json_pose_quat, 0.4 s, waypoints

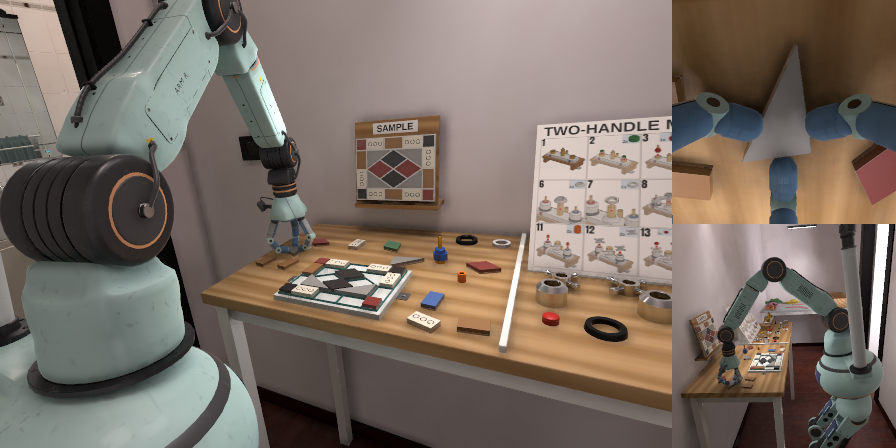R 479 140 6, 1 1 -100, 83 -55 0, 29, tips 0 -22 132, 19 11 133, -20 11 133. Base. Camera -230 -426 348, 81 49 -30, 49 -87 -11
{"arm": {"position": [0.479, 0.140, 0.006], "rotation": [0.001, -0.880, -0.474, -0.006], "gripper": 0.029, "thumb": [0.000, -0.022, 0.132], "index": [0.019, 0.011, 0.133], "middle": [-0.020, 0.011, 0.133]}, "base": [0.000, 0.000, 0.000]}

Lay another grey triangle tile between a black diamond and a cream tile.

{"arm": {"position": [0.478, 0.140, 0.007], "rotation": [0.002, -0.882, -0.472, -0.004], "gripper": 0.013, "thumb": [0.000, -0.021, 0.131], "index": [0.015, 0.008, 0.130], "middle": [-0.016, 0.009, 0.131]}}
